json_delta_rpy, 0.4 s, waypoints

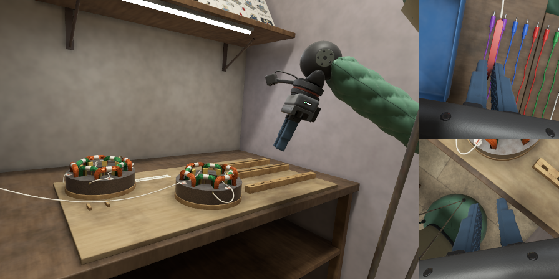R 469 -7 1018, 16 30 -94, 88 -48 0, 20. L 474 734 1051, 7 -35 -94, -98 -20 0, 7. Base. Camera -12 406 1115, 89 -42 -15, -42 -91 6

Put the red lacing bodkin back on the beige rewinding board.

{"right": {"position": {"x": 0.0, "y": 0.1, "z": 0.1}}, "left": {"position": {"x": -5.1, "y": -137.6, "z": -54.7}, "grip": 0.00}}
